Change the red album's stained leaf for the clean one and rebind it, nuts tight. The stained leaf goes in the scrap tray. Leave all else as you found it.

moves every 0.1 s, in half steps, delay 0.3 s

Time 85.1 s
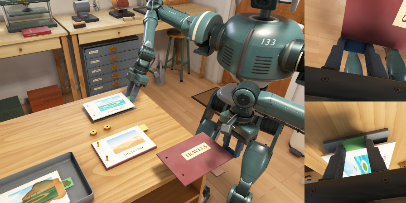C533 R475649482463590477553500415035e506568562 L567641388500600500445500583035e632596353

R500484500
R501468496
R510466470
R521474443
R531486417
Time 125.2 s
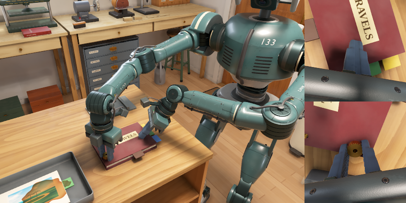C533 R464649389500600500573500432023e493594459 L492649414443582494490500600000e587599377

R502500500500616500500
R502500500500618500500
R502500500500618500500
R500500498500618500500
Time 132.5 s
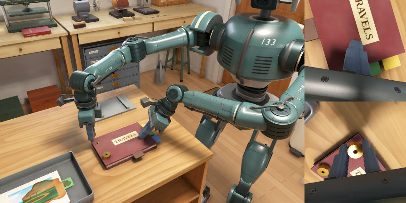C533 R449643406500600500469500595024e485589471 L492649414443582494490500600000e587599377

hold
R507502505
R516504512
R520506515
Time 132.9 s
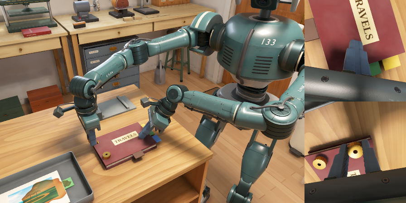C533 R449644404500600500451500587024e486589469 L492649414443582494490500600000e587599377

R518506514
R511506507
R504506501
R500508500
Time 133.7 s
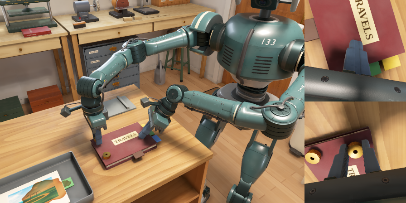C533 R453646407500600500452500588024e484591475 L492649414443582494490500600000e587599377

hold
R500504500500548500500
R500504500500598500500
R500504500500620500500
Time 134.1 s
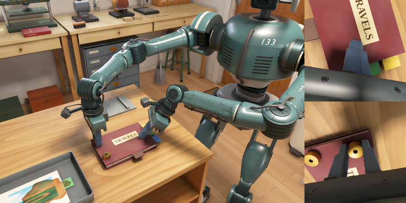C533 R453647407500600500452500588024e484591475 L492649414443582494490500600000e587599377

R500504500500622500500
R500504498500622500500
R500504498500622502500
R500504498500622502500
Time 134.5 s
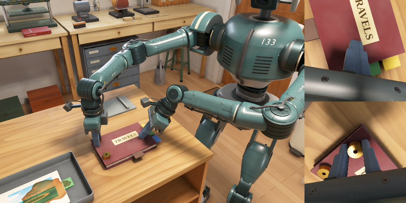C533 R453647407500600500516500599024e484592475 L492649414443582494490500600000e587599377

R500504498500622500500e504514497
R499504496500622500500
R499504496500622502500
R499504496500622502500
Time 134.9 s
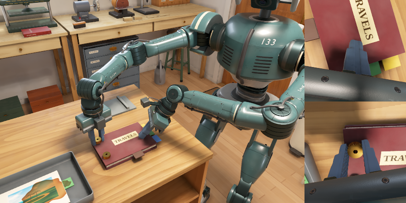C533 R453648407500600500586500551024e484593475 L492649414443582494490500600000e587599377

R497504496500624502500
R497504496498622502500
R497504496498622502500
R497504496500622502500
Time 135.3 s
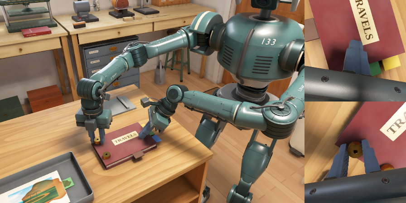C533 R454648407501600501594499465024e485595475 L492649414443582494490500600000e587599377

R496504497500622502500
R496504499500622502500
R496504499500622502500
R496504499502622502500
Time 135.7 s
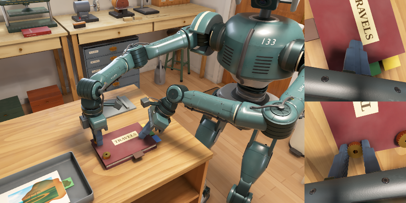C533 R454648407501600500533499406024e485596475 L492649414443582494490500600000e587599377

R496504499502624502500
R496504499500622502500
R496502501500622502500
R496502501500622502500
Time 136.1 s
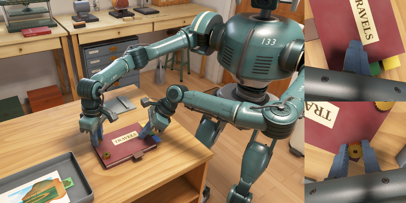C533 R454648407501600500448500415024e485598474 L492649414443582494490500600000e587599377

R498502500500616502500
R498502500500574502500
hold
R498502500502504500500
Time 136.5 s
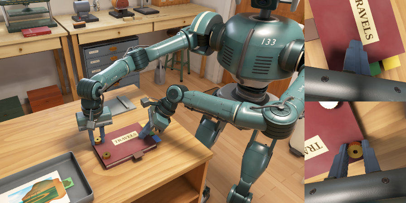C533 R453648406500600499401500485024e486599474 L492649414443582494490500600000e587599377

hold
hold
R498502500500452500510
R498502500500402500500
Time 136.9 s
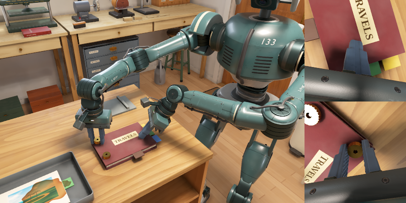C533 R453648406500600500400500508024e486599474 L492649414443582494490500600000e587599377

R500502500500380500500
R500500500500380500500
R500500500500378500500
R500500498500378500500
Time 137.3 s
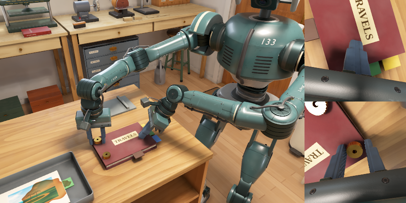C533 R453648407500600500407500464034e486598474 L492649414443582494490500600000e587599377

R500500498500378498500
R498500500502380498500
R498502500500380500500
R500502500500378500500
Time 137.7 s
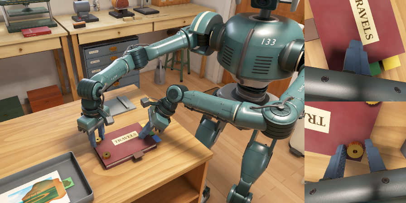C533 R453648407500600500480500402034e485596475 L492649414443582494490500600000e587599377

R500500500500380500500
R500500498500378500500
R500500500500378498500
R500500500502378498500
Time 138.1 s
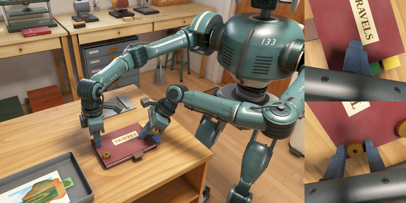C533 R453648407500600500554500416034e485595475 L492649414443582494490500600000e587599377

R498500500500378500500
R500500498500380500500
R500502500500380498500
R500502498500380498500
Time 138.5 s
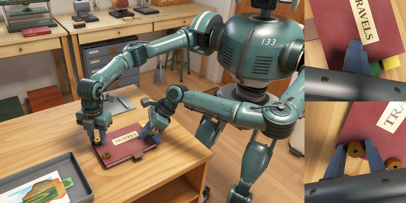C533 R453648407500600500599500488034e484593475 L492649414443582494490500600000e587599377

R498502500500380500500
R498500500500378500500
R500500500502378500500
R498500500502378500500
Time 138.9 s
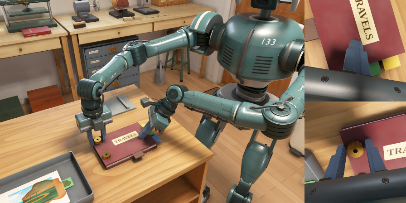C533 R453648406500600500573500569034e484592475 L492649414443582494490500600000e587599377

R500500500500378498500
R500500500500378498500
R500502500500378500500
R498502500500394500479
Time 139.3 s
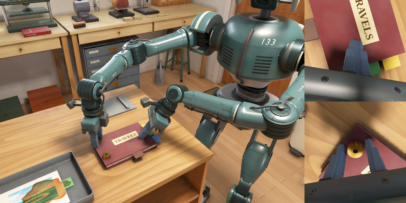C533 R453648407500600500482500598034e484591475 L492649414443582494490500600000e587599377

R498500500502478500500
R500500500500566500500e501512496
R498500500500612500500
R500500500500622500500
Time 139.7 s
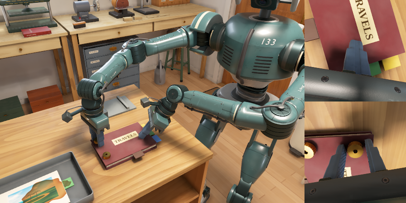C533 R453648407500600500425500567028e484591475 L492649414443582494490500600000e587599377

R500500500500622500500
R500500498500620502500
R500500498500622502500
R500500498500620502500
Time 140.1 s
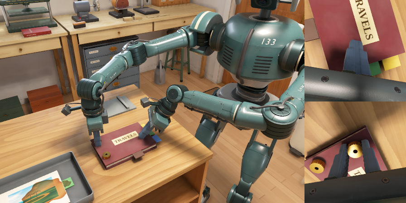C533 R453648407500600500494500600023e484593475 L492649414443582494490500600000e587599377

R500500498500622500500
R500500498498622502500
R498500498500622502500
R498500498500622500500
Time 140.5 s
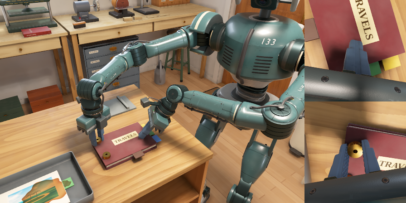C533 R453648407500600500573500568023e484594475 L492649414443582494490500600000e587599377

R498500498498620502500
R498500498500620502500
R498500498500620502500
R498500498500622502500
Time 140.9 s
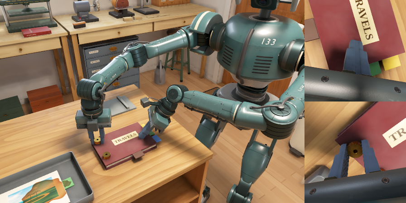C533 R453648407500600500597500475023e485595475 L492649414443582494490500600000e587599377

R498500500500622502500
R498500500500622502500
R498500500500620502500
R498500500500620502500
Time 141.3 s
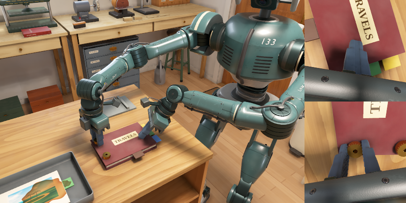C533 R453648407501600500542500409023e485596474 L492649414443582494490500600000e587599377

R498500500500622502500
R498500500502622502500
R498500500502622502500
R498500500500622502500
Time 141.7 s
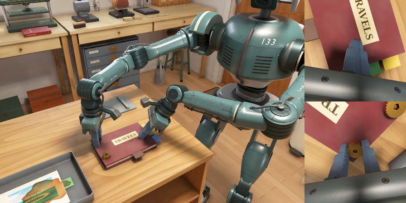C533 R453648406501600499468500405023e485597475 L492649414443582494490500600000e587599377

R498500500500622500500
R498500500500612500500
R498500500500572500500
R498500500500528500500
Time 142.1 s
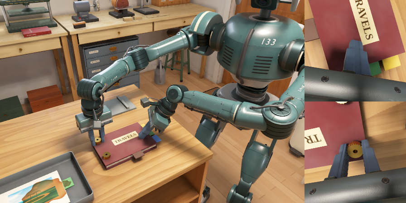C533 R453648406500600500403500476023e486599474 L492649414443582494490500600000e587599377

hold
hold
R498500500500450500510
R498500500500402500500
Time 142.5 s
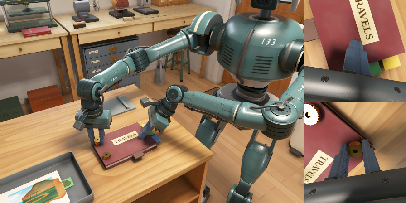C533 R453648406500600500400500508023e486599474 L492649414443582494490500600000e587599377

R500500500500378500500
R502502500500378500500
R500502500500380500500
R500500500500380500500
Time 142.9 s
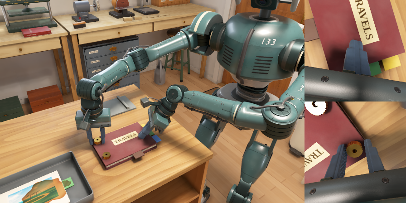C533 R453648407500600500407500464033e486598474 L492649414443582494490500600000e587599377

R500500500502378500500
R500502500502378500500
R500502498500378498500
R498500500500378498500
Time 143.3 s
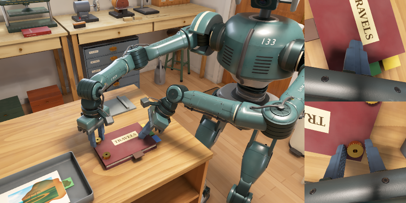C533 R453648407500600500469500405033e485596475 L492649414443582494490500600000e587599377

R498500500500380498500
R500500500500380500500
R500500500500380500500
R500500500500378500500
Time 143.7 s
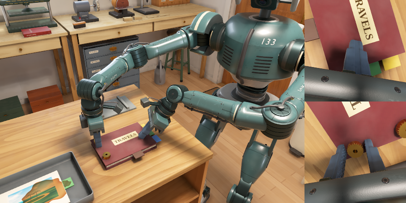C533 R453648407500600500554500416033e485595475 L492649414443582494490500600000e587599377

R498502500500380500500
R500502498500378500500
R500500498502378498500
R500500500502378498500
